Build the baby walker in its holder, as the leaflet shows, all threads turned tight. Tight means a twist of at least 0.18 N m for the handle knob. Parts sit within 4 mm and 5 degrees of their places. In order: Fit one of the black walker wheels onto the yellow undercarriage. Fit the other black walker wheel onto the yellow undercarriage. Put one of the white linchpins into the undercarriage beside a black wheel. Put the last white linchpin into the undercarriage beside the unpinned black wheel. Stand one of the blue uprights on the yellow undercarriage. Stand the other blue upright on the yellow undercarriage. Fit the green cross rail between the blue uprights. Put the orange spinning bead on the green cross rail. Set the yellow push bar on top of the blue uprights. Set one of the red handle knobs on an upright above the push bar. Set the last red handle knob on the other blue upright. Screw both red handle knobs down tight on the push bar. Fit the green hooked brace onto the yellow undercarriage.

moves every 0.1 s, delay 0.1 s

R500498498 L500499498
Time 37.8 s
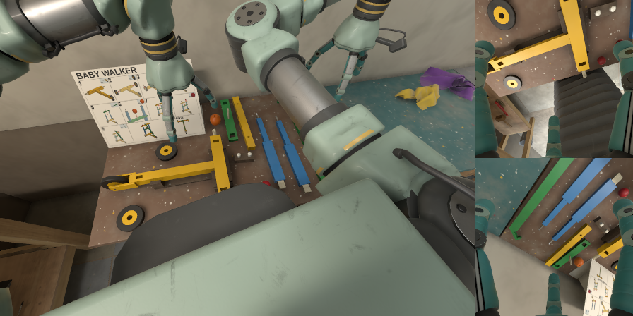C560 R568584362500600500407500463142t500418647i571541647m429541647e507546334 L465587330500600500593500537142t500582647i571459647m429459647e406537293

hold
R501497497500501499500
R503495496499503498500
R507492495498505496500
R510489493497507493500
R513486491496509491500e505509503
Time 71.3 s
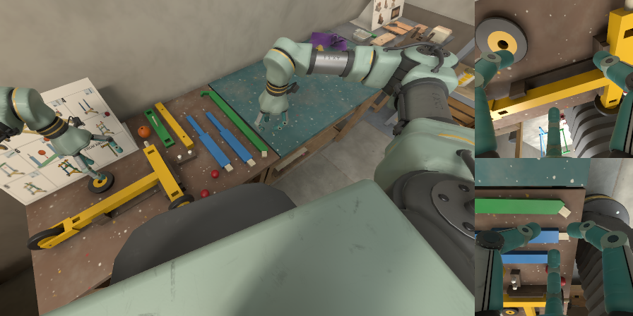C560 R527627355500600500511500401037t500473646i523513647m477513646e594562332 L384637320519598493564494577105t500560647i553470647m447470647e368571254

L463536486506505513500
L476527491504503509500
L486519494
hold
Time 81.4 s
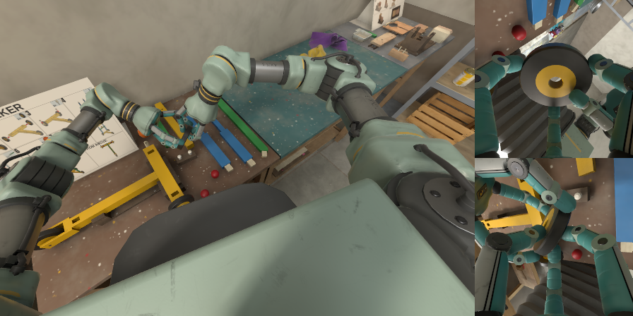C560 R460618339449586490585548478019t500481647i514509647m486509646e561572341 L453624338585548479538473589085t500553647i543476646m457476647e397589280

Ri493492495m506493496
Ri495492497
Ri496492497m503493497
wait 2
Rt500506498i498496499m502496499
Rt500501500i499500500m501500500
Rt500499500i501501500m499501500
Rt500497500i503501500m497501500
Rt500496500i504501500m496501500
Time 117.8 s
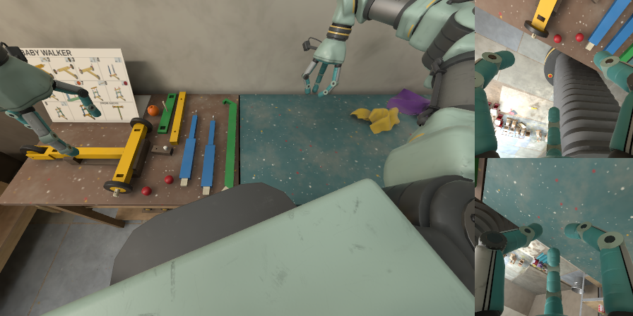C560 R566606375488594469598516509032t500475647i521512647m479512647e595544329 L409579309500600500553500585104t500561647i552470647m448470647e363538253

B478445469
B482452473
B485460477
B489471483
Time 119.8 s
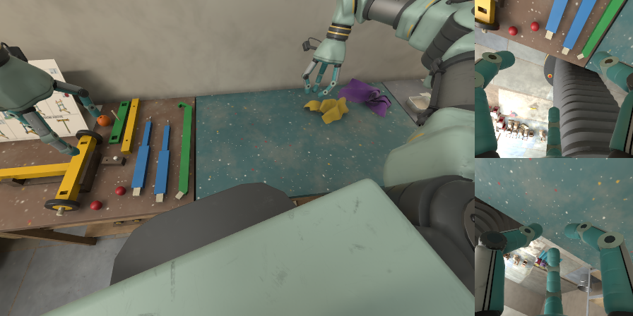C560 R566606376488594469598516509032t500475647i521512647m479512647e599544328 L408579310500600500551500586101t500557647i551471647m448471647e367538255

L482529513505477499500t500492500i490506500m510506500
L476541518507468498500i490506500m510506500
L471550522508462497500t500496500i490506500m511506500
L468557524509457496500t500489500i489506500m511506500
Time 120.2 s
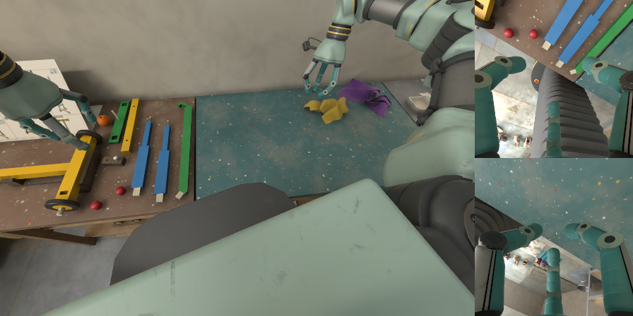C560 R566606376488594469598516509032t500475647i521512647m479512647e599544328 L403589315500600506527494596075t500547647i539478647m461478647e366545254

L467561525510455495500t500488500i489506500m511506500
L468563524510454494500t500488500i489506500m511506500
L469564524511453492500t500488500i489506500m511506500
L470565523511453491500t500489500i495503500m505503500
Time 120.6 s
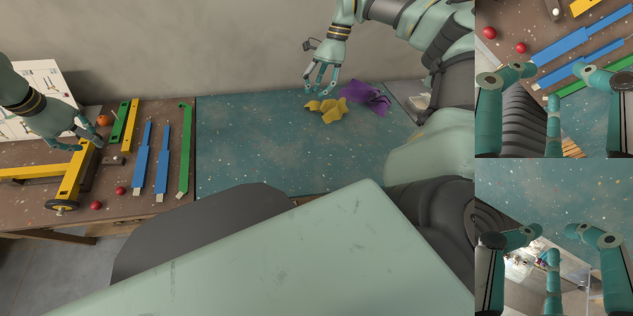C560 R566606376488594469598516509032t500475647i521512647m479512647e599544328 L392609323501599516478485596046t500533647i526485647m474485647e364561250

L471565522511454490500t500495500i496502500m505503500
L474565520510457489500t500499499i497502499m503502499e513557492
L477562518509461489500t500496498i492505497m508504497
L482555514508467491500t500497500i497502499m503501499
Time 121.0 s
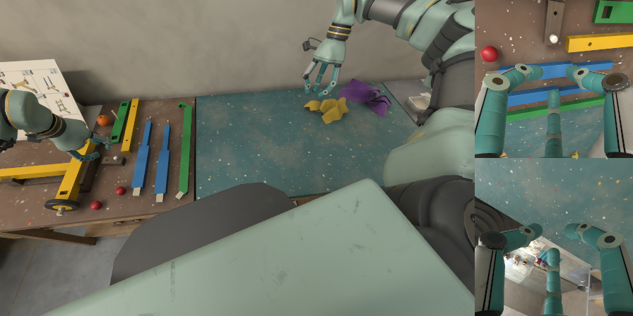C560 R566606376488594469598516509032t500475647i521512647m479512647e599544328 L383630331501596527433480571032t500525646i520488647m480489647e366578247

L486546510506474493500t500495499i495503498m505503498
L491533506505483496500t500493498i493504497m507504497
L495522503503490497500t500501501i503498502m497498502
L499511501m494497502
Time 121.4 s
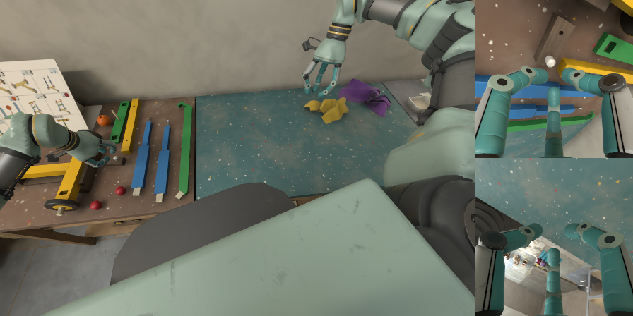C560 R566606376488594469598516509032t500475647i521512647m479512647e599544328 L379645335500594533414483549016t500518645i513493644m487492644e370591245

hold
L500500499i503498501
L500499499
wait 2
L500501499
L500504499
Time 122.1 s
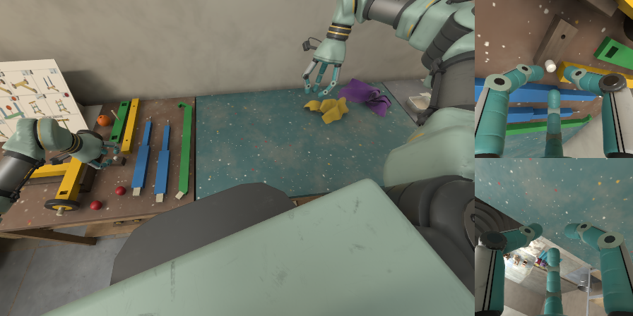C560 R566606376488594469598516509032t500475647i521512647m479512647e599544328 L379647335500594534413483546030t500523647i520489647m480489646e371593244

L500510499501500500500
L500514499
L500518499
L500518499
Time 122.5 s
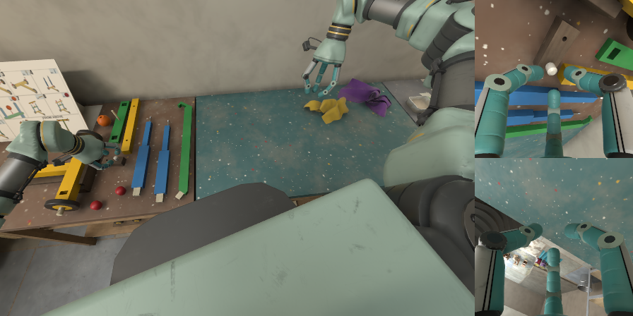C560 R566606376488594469598516509032t500475647i521512647m479512647e599544328 L379650335500594535413483546030t500523647i520489647m480489646e372594244

L500515499
L500510499
L500505498
hold
